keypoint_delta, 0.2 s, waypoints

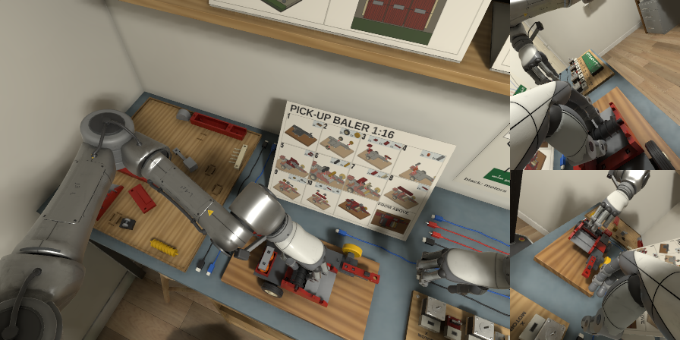R 385 703 155, -1 100 0, -91 -1 41, 40, tips 14 23 134, 25 79 135, 6 79 135, -11 79 131. L 94 729 195, 7 100 -4, -90 8 42, 22, tips 15 -31 134, 26 -69 135, 7 -69 135, -11 -47 60. Base. Camera 852, -2 84 54, 100 2 0

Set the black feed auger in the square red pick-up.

R500500500504500498496500502t500500499i500500499m500501500r500500500 L500515500514498494488501506t500479493i498509497m499511496r500501500 B500500500
